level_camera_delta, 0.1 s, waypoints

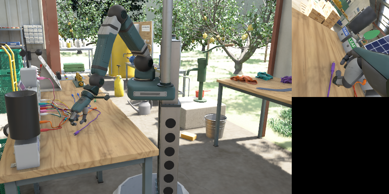R -319 444 1149, -16 99 -4, -50 -12 -86, 13, tips 17 27 107, 18 67 108, 6 43 75. Base. Camera 482, 0 25 97, 100 -1 0

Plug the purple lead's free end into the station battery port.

R500500502494508495500t500499500i500500500m500500500 B500500500
